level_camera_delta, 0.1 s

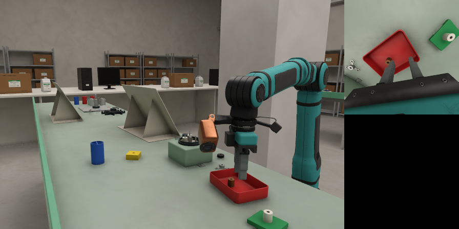R 191 277 653, 0 100 0, 0 0 -100, 37. Camera 1248, 0 17 98, 100 0 0

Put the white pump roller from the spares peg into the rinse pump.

R515495424500500500500
